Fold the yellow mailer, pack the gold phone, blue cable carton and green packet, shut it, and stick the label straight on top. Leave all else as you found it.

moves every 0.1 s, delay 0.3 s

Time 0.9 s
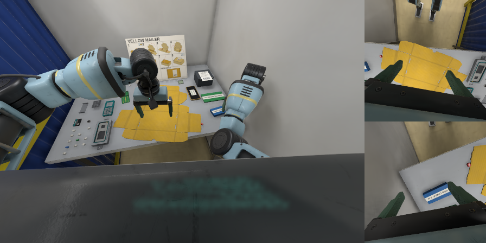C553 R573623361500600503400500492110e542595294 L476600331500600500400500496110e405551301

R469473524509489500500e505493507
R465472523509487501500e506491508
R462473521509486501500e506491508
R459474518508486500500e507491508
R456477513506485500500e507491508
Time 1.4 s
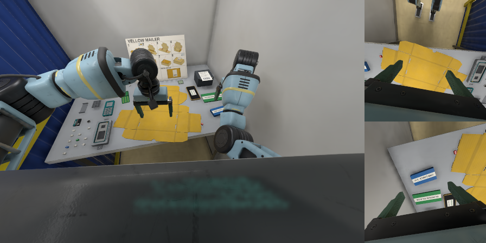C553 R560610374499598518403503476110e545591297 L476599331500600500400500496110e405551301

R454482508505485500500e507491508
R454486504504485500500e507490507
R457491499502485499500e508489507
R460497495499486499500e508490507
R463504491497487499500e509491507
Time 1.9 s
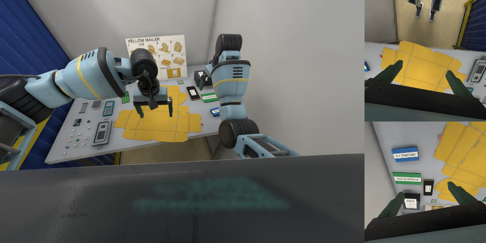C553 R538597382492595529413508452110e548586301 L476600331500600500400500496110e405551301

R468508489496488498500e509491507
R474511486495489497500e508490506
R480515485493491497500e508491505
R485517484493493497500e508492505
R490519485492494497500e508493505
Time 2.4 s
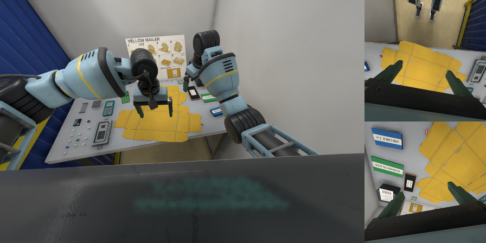C553 R516596380489596525428510431110e553581305 L476600331500600500400500496110e405551301

R494518485492496497500e507493504
R498518486492498496500e507493504
R501516488493498496500e506493503
R503515489494499497500e506495502
R504512491494500498500e505496502
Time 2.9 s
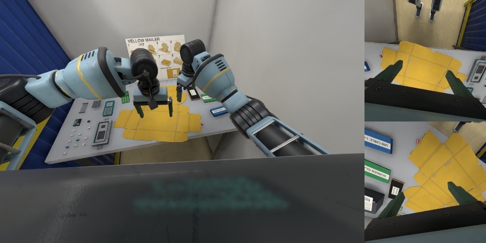C553 R509606371493599511438504422110e557576308 L476600331500600500400500496110e405551301

R504510493495500498500e503497502
R503508494496500498500e503498502
R502504496e502497501
R501503498499500499500e501499500
hold
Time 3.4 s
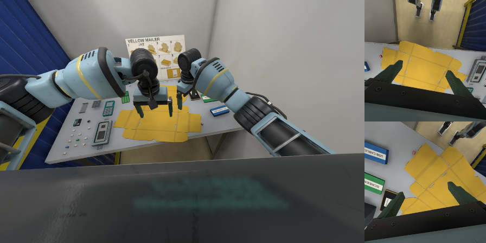C553 R510613366499600499439498421110e560574309 L476600331500600500400500496110e405551301

hold
hold
hold
B502500500
B510500499
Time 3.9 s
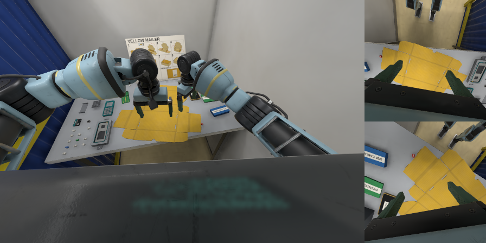C553 R510615365500600497439498421110e560573309 L476600331500600500400500496110e405551301

B524499498
B538498497
B549498497
R501503504 B556497496
B558497496
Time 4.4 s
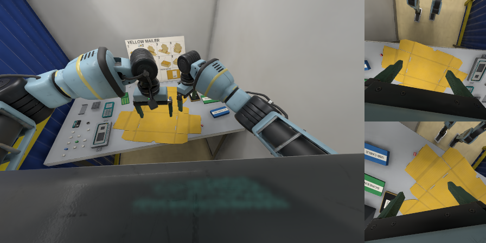C553 R510614365500600498439498421110e560573311 L476599332500600500400500496110e405551303

B555498496
B549498497
B539498497
B525499498
B510500499
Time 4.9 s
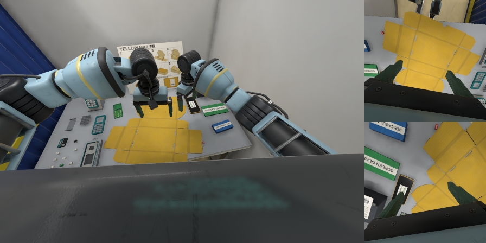C553 R511615365500600497439498421110e560573309 L476600331500600500400500496110e405551301

hold
hold
hold
hold
hold
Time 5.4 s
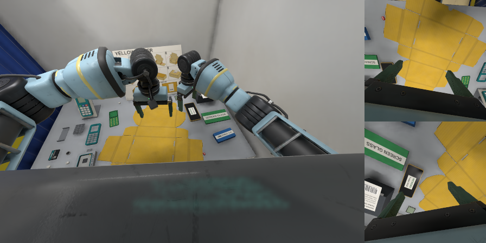C553 R511615365500600497439498421110e560573309 L476600331500600500400500496110e405551301

hold
hold
hold
hold
R497515503504504505500 L491504505500491500500
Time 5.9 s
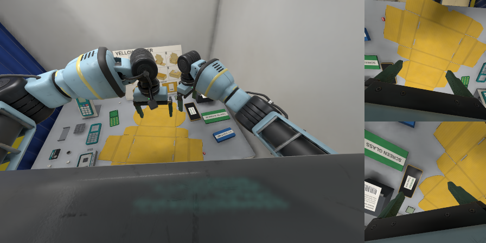C553 R511615365500600497439498421110e560573309 L476600331500600500400500496110e405551301

R493529503508507510495 L481508510500482499500
R484535493510510514500 L477512512499476499500
R472530482511512515493 L476512514499473499500
R465522469510512514500 L477513513499471500500
R462513462509510511500 L479513512499470500500
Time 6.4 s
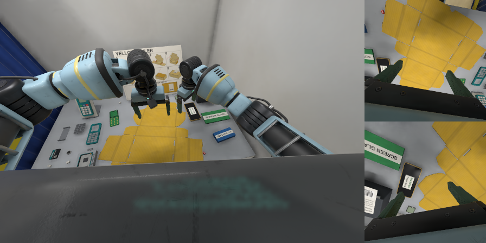C553 R509621365493600503435498424110e563579307 L472601333500600500401500483110e402552300

R462507458508509509500 L482513512499470500500
R462505456507509507496 L483513512500471500500
R464503455506508505500 L484512511500471500500
R465503453506508504500 L485512511499470500500
R468504452506508503500 L487511511499470500500
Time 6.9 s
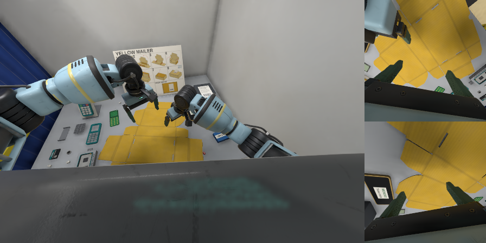C553 R491631349474593525421495438103e567599294 L460608341502600498425500434110e397556296

R470506452506508503500 L488511510499471501500
R474509451507509502500e479516477 L489511510499471501500
R478512451507509500500e480514476 L490511510499471501500
R485513460506508500500 L490510510499470501500
R492512471504506499500 L490509509500470501500
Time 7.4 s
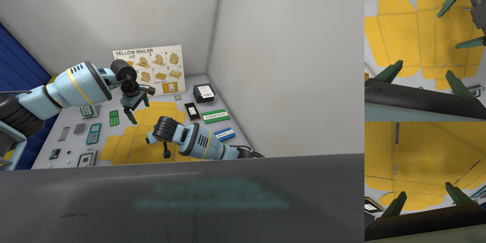C553 R472634324472587541413495451099e558610282 L453615347502600497472498404110e396559295

R498509485502503499500 L491511509499471501500
R499503495 L492510509499471501500
R500501500 L493509509499470501500
L493509509500471501500
L493510509500471501500
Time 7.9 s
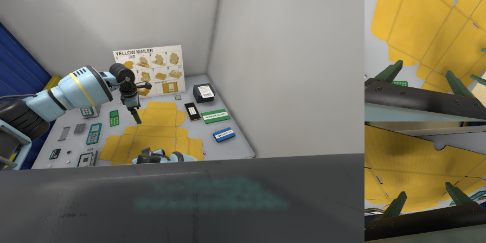C553 R465640305479583552407500463099e550616272 L447620352502600496529496404110e397563295

L493509508499470501500
L493508508499470502500
L494508509499471502500
L495509508499471501500
L495509508500470501500
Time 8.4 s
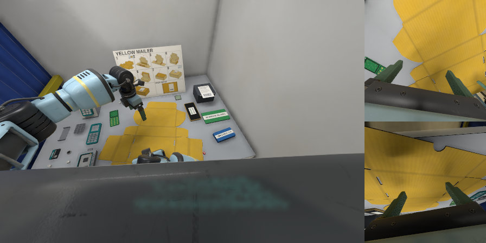C553 R465640305479583552407500462099e550616272 L444626357503600496576495435110e399565295

L494508508500470502500
L495507508499470502500
L496507508499471502500
L496508508500471502500
L496508508500470502500
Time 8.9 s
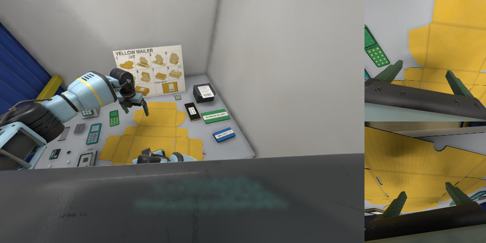C553 R465640305479583552407500462099e550616272 L440630362502600495599497487110e403568297

L496507507499470502500
L496506507499471502500
L497507508500471502500
L497507508500470503500
L497506508500470503500
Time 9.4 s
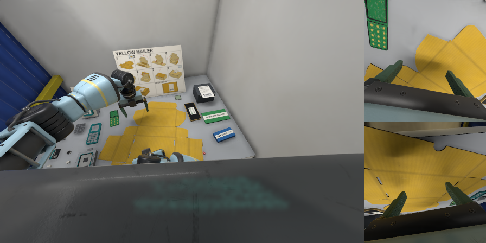C553 R465640305479583552407500462099e550616272 L438634366501600494591501542110e408569299

L497506508500471502500
L497506507500471502500
L498506507500470502500
L498505507500471503500
L498504506500476502500
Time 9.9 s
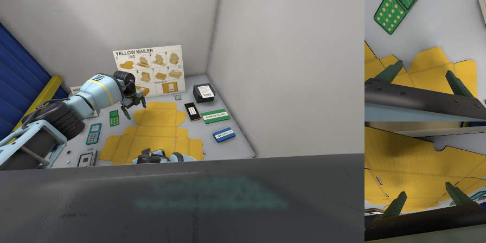C553 R465640305479583552407500462099e550616272 L437638370500600494553505584110e414570301

L498503505500483501500
L499502502500491501500
hold
hold
hold
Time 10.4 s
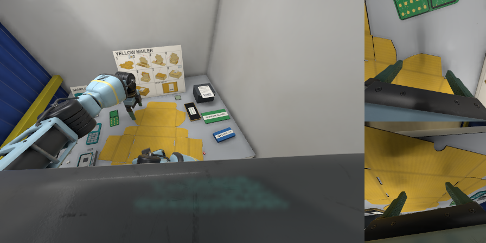C553 R465640305479583552407500462099e550616272 L435641374500600493508507599110e422570303

R501500502495501498500
R502501503490501496500
R501500503489500495500
R501500503491500496500
R501500502495501498500
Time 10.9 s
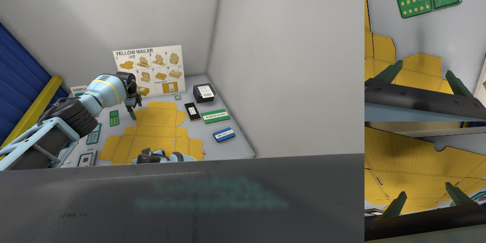C553 R465640305480585549407500463099e549616272 L436641374499600493506507600110e423570303

R501501501498501499500 L500500500
R500500500
hold
hold
L501500501
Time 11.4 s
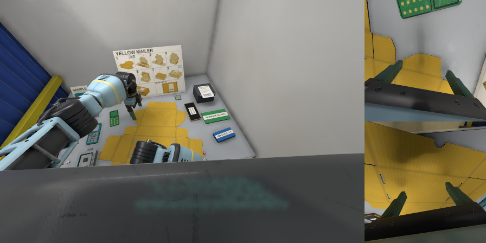C553 R466640307485591538407500464099e546614273 L435641374499600493506507600110e423570303

L502500502
L503500502
hold
L501500501
hold
hold
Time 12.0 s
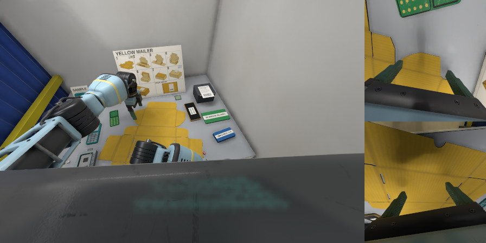C553 R466640307485591538407500464099e546614273 L436641374500600493506507600110e425570304

hold
R499508500500499500500
R499516500
R500514500
R500508500
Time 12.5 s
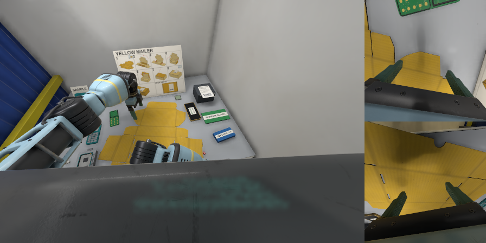C553 R466640307485591538407500464099e546614273 L436641375500600493506507600110e426570304

R500505500
R500505500
hold
hold
hold
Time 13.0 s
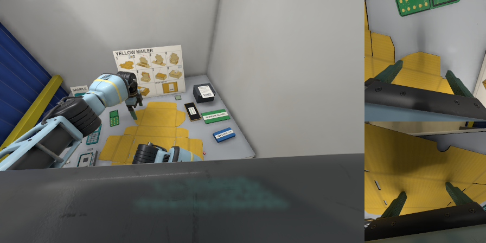C553 R465646307485591538407500463099e547615272 L436641375499600493506507600110e426570304

hold
R501507500
R500511500
R499512496 L499500497
R498512491 L498501493
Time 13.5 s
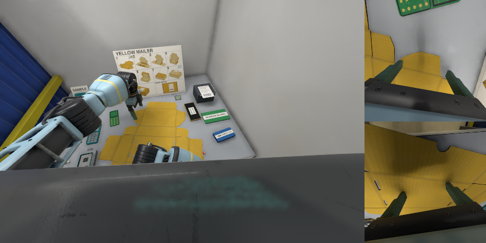C553 R465646307485591538407500463099e547615272 L436641375499600493506507600110e426570304

R496512484e500504495 L496501492
R495512479 L496499491
R496512478 L497498491
R496512480 L497498492
R498512486 L498499495
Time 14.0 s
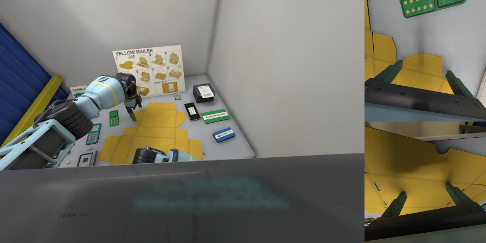C553 R464646304485590540407500463100e546616271 L436641371499600493506507600110e419571302

R500512494
R501512497
hold
hold
hold
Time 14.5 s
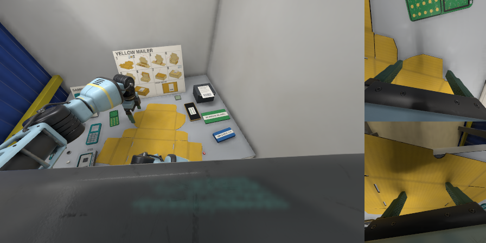C553 R463646299485590540407500464099e545617269 L435641368499600493506507600110e413572299

hold
L499499501
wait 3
L502508503499501499500
L504516505
L504514504500501500500
L501507502
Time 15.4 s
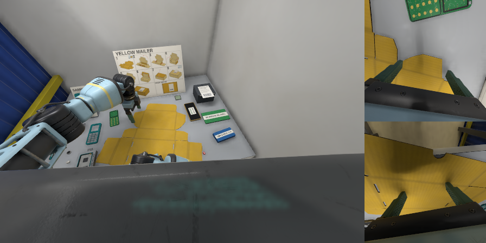C553 R463646299485591540407500464099e545617269 L435641369499600493506507600110e413572300

L499505500
L499506499
hold
hold
R501512498 L499503494
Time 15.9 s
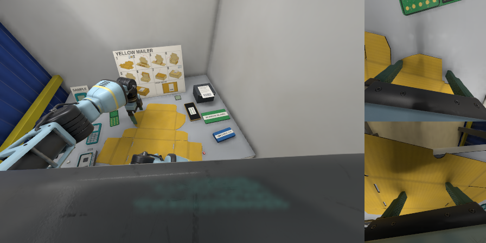C553 R463646300485590540407500464099e545617269 L436646371500600493507507600110e419574301

R501512499 L499500489
L499500490
hold
hold
L499498496
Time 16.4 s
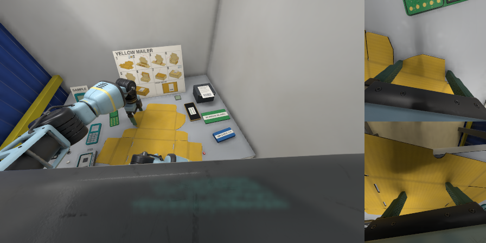C553 R463646299485591539407500464099e545616269 L436646368500600494507506600110e414575299

L499495496
L499491496
L499487495
L499482493
L499479491
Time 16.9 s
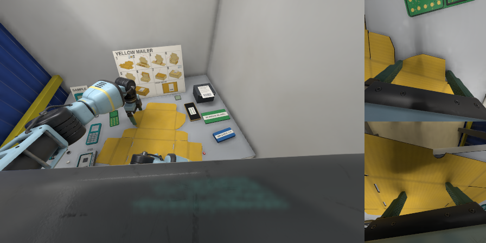C553 R463646299485591539407500464099e545616269 L436644368500600494507506600110e413574299

L498477488
L498476485
L498474481495500500500
L498472478493500500500
L498473474492501500500
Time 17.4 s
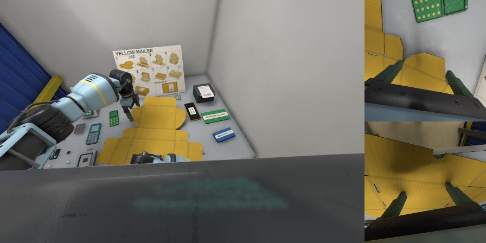C553 R463646299485591539407500463099e545616269 L436632365500600495507505600110e406570298

L498479476493501500500
L499502496
L501527518498500500500
L502538525500500501500
L501536521
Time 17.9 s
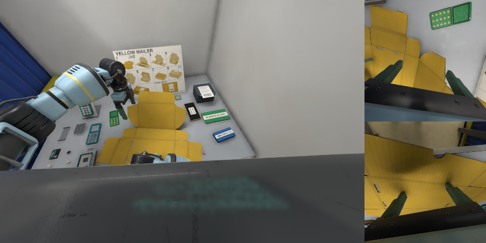C553 R463646300485591539407500463099e545616269 L435618357500599489507511599110e398565295

L500531518
L500529513499501500500
L500526507497501500500
L499520501496500500500
L499501496496499498500
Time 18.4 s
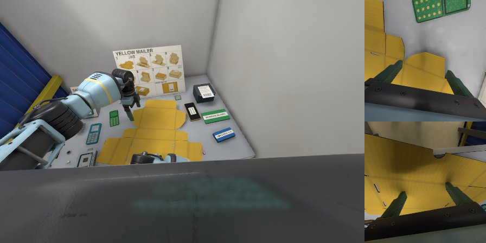C553 R463646300485591539407500463099e545616269 L436636368500599488507512599110e413570301

L499483493497499495500
L497471490498499492500
L498467485497499491500
L498465480497500491500
L498465476498500491480
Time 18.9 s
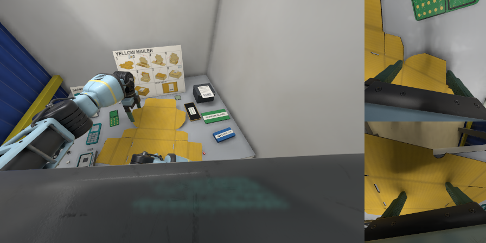C553 R463646299485591539407500463099e545616269 L436637366505598482507518598110e419570302

L498470474499499491500
L498476474500499490460
L499486476502499491472
L499494479503499492464
L497502484503499493500
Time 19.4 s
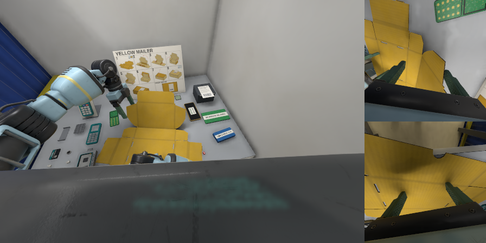C553 R463646300485591539407500463099e545616269 L434618355521596481509518598089e398567294

L496507491503499495469
L498510499503499497500
L500510505503499499468
L500507509502500500500
L500504511
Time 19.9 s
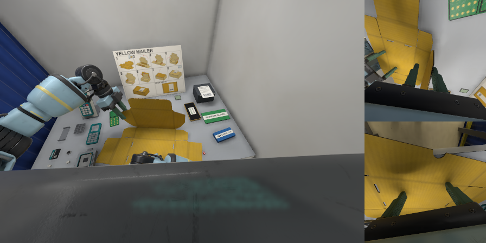C553 R463646300485591539407500463099e545616269 L433617346533594488509510599026e384570283

L500502507
hold
hold
hold
L500495500499500500500
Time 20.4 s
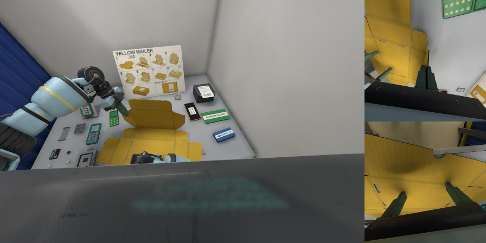C553 R463646299485591539407500463099e545616269 L434619350534594490508507599002e386571284

L500487499498500500500
L499477493497501500500
L499471485497501500500
L499473479
L499480477
L499486478499500499500
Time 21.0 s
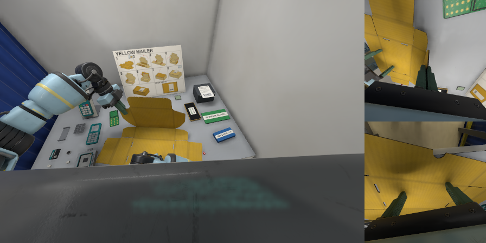C553 R463646299485591539407501463099e545616269 L434614349534594489508509599002e385569284

L499490478499500499500
L499494479499500499500
L499497480500501499500
L499500479500501499500
L499503477501500499500
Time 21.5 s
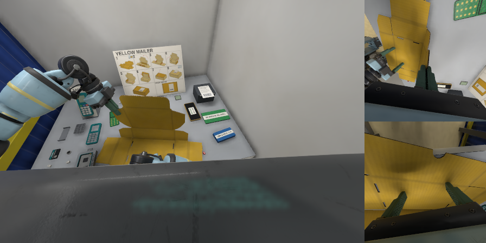C553 R463646299486591539407501464099e544616269 L433604338533594491508507599002e377566277

L498508472505499499500
L498513466509498499500
L497518464511498499500
L498521469509499500500
L499510495498500501500
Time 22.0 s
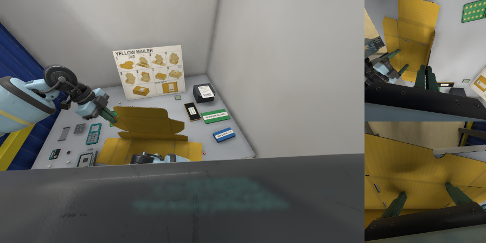C553 R463646299485591539407500463099e545616269 L432604326534594500507498600005e368565264

L501496522487502501500e515509536
L502492534483503501500
L502495532483503501500
L502497528483503501500
L502499528484503501500
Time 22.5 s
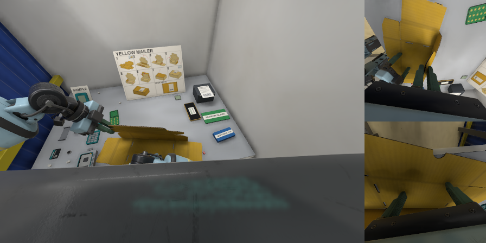C553 R463646300485591539407500463099e545616269 L431607320535593509505489599009e363563256

L502503529483503501500
L502507529482503501500
L502508527483503500500e539492540
L501509524485503501500e539485536
L501507517489502501500e531488526
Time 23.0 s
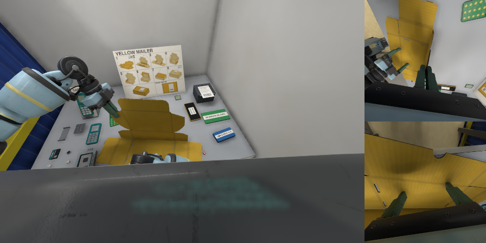C553 R463646299485591539407500463099e545616269 L433604336533593481510516598004e379566279

hold
L500501501
hold
L500501500498500501520
L500501504
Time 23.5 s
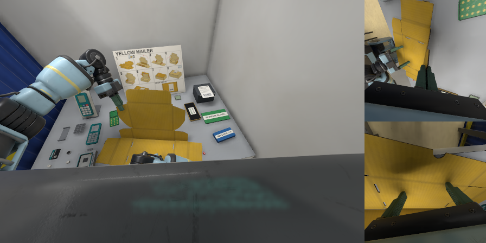C553 R463646299485591539407500463099e545616269 L433606347532587462513536592002e394561294

L499501509499501500540
L496500514502500500526
L491497517505499500523
R501502499 L481492516511498500500
R501488499 L470487512517497500500
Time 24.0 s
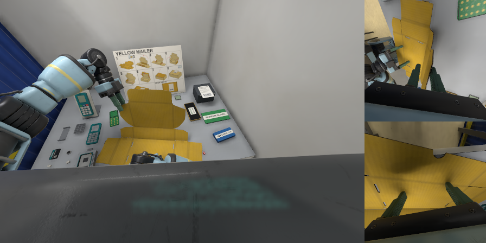C553 R463646300485591539407500463099e545616269 L434606349531587461513537592032e397561296

R500483500 L472488506515498500500
R500489499 L487494501
hold
R501501501
hold
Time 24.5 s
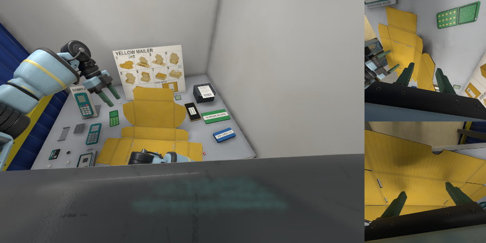C553 R464641299485591538407500463099e544616270 L423601355533593481510516598055e389557290

hold
L500502499
R500501499 L500504499
R499502499 L500504499
hold
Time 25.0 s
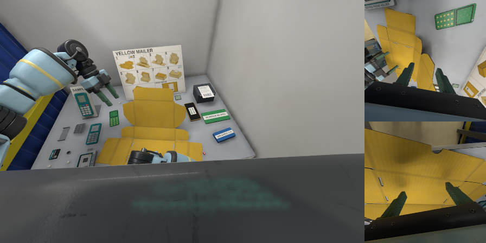C553 R464641299485591538407500463099e544616270 L423601355533593482510516598055e389557290

hold
hold
Re502498504
Re504495511
Re505492516
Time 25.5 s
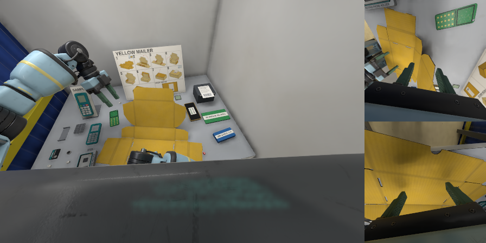C553 R463641299485591538407500463099e544616270 L423602355533593482510516598055e388558290

R501501500e504491515
Re503494509
hold
hold
hold
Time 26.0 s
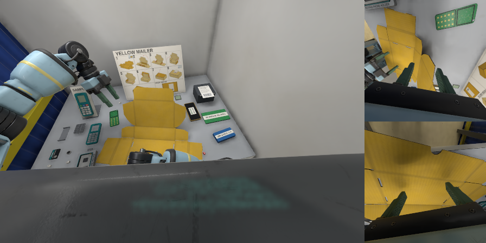C553 R463641299485591538407500463099e545613275 L423602355533593482510516598055e388558290

hold
B497503497
B490509490
L499500498500500499500 B482516481
B475523473
B469529467
